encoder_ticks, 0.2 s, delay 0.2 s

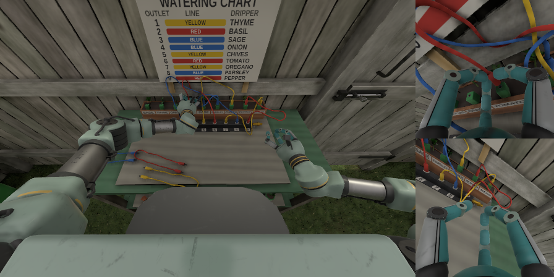R joints 45 72 -90 134 -17 -73 -145, 481 -301 162, 97 10 -23, 10 -99 0, 17, tips 0 -34 147, 8 3 147, -7 3 146. L joints 68 19 -99 79 9 -84 -140, 739 117 151, 98 14 -16, 13 -99 -4, 7, tips 0 25 131, 5 1 132, -5 1 132. Torso joints 424. Base. Head 0 53. Camera 100 -2 631, 60 0 -80, 0 -100 0
2556,2868,1022,3577,1850,1222,402,17,0,-34,147,8,3,147,-7,3,146,2821,2264,920,2943,2147,1093,454,7,0,25,131,5,1,132,-5,1,132,424,0,0,2048,2047,2648

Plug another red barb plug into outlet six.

2556,2867,1022,3576,1850,1223,402,17,0,-35,146,7,4,147,-5,3,145,2812,2257,918,2922,2136,1100,464,21,0,11,123,-20,12,106,20,11,106,424,0,0,2048,2048,2648
